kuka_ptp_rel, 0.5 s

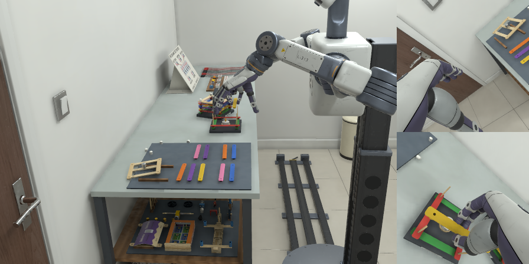R joints 75 88 -91 120 57 -45 41, 473 -389 146, 0 0 -100, 100 8 0, 15, tips 15 31 125, 24 61 126, 6 61 126, -10 40 63, -21 39 57. L joints 67 106 -40 133 94 -73 33, 373 388 368, 0 0 -100, -100 0 0, 96, tips 15 12 123, 21 -106 124, 4 -106 125, -13 -107 122, -28 -104 102. Torso joints 747. Base. Camera 236 1556 761, 20 -91 -37, -98 -20 -6

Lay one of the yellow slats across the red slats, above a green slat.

R: PTP_REL {A1 -0.69, A2 0.63, A3 -0.45, A4 -0.27, A5 -0.41, A6 1.36, A7 -0.28}
R: GRIP(0.5)
L: PTP_REL {A1 0.09, A2 0.15, A3 0.04, A4 0.16, A5 0.10, A6 0.01, A7 0.05}
